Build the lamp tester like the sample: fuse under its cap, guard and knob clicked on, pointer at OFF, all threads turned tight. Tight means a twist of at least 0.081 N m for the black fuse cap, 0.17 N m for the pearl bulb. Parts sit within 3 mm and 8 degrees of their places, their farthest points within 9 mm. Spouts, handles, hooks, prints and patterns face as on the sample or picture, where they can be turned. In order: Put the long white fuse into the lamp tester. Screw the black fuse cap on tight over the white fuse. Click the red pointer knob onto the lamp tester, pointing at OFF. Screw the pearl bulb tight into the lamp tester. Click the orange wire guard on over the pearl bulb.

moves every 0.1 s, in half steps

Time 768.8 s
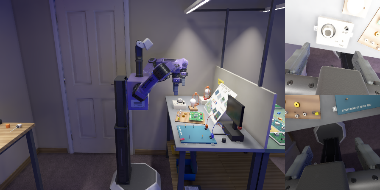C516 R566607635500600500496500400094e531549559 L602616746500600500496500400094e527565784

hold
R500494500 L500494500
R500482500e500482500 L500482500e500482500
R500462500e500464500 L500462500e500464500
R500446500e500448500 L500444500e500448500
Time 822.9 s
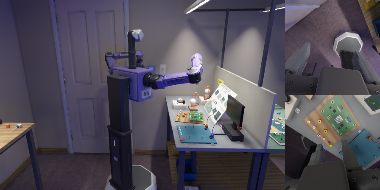C516 R613598678500600500575500434039e592565600 L486599799500600500572500431094e408548767

B463497580
B462497585
B461497585
L499498498 B461497582
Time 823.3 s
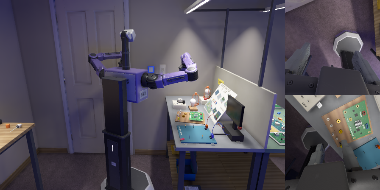C516 R593598699500600500588500453039e592565618 L442599787500600500586500450094e374548738

R502500499 B462497582
B464497579
B466497574
B469498567
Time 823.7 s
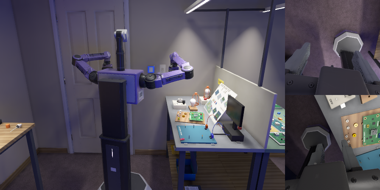C516 R573598713500600500596500472039e588564635 L407599768500600500595500468094e348548702

L503500500 B472498559
R504502499 B476498551
B481499542
L504500502 B486499531
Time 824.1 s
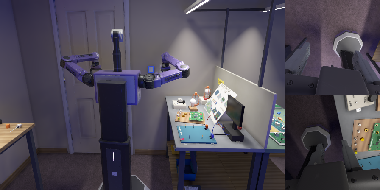C516 R554598721500600500599500490039e583565645 L380599745500600500599500486094e335548675

R504502502 B491499520
L505502506 B495499511
B497499505
R503500500 B494499507
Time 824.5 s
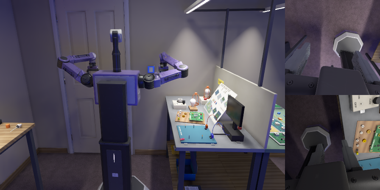C516 R550598722500600500600500493039e581565647 L376599740500600500599500489094e333548668

R502500499 B489499512
L499498496 B483499517
R497496492 B477499520
B472499524
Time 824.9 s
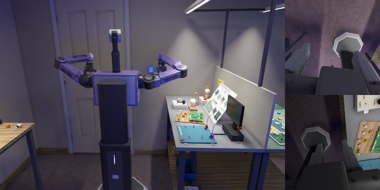C516 R545599722500600499600500497039e579565648 L370599733500600500600500494094e330548656

L499498496 B467499527
R502500499 B462499532
R500500500 B458498538
B453498544
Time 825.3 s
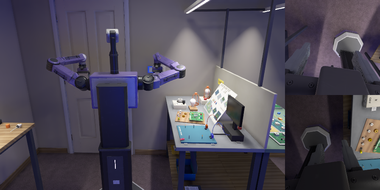C516 R533599714500600499600500508039e574565645 L358599707500600500600500504094e326548629

L496498495 B449497548
B444497550
R500498497 B441497555
B438497557
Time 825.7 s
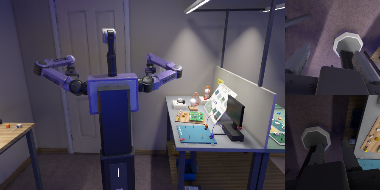C516 R515598703500600499597500523039e568565640 L344599669500600500598500519094e324548588

L503498498 B435496561
B431496564
L500500497 B429495567
B427495569
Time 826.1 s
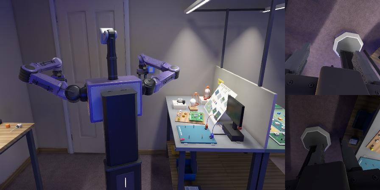C516 R498598686500600499592500540039e560565634 L335599621500600500593500537094e331548537

B425495571
R502500499 B423495570
B422495572
B422495573
